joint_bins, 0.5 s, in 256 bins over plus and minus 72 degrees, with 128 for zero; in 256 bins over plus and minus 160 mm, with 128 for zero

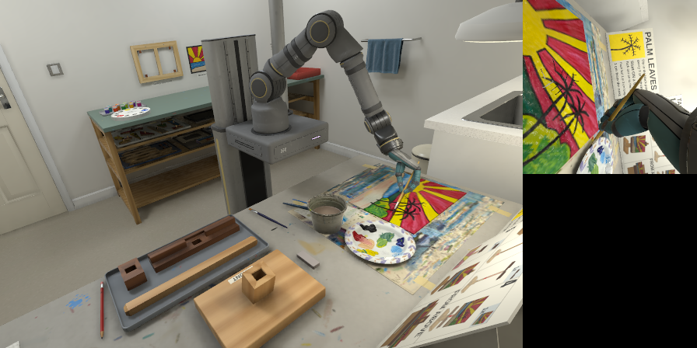R joints -18 46 8 111 61 -32 -76, 518 123 83, 16 -44 -88, 93 36 0, 0, tips 13 35 105, 17 45 105, 3 46 106. Torso joints 585. Base. Camera 895 -626 551, -74 50 -45, 59 80 -10

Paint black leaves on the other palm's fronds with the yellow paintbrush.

116 142 134 104 145 127 106 0 128 128 128 128 128 128 128 128 128 127 128 128 128
